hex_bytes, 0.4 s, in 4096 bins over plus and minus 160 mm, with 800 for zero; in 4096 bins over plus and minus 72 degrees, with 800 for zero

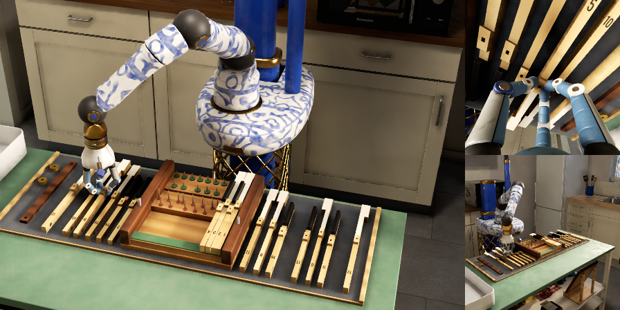R -352 1152 1571, 0 100 1, -96 0 28, 6, tips 0 -15 146, 5 7 143, -5 7 143. Base. Camera 1197, 0 55 83, 100 -1 0

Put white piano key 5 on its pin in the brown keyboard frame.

8017FF6C5800800800E63800800800800800800800800800800800800
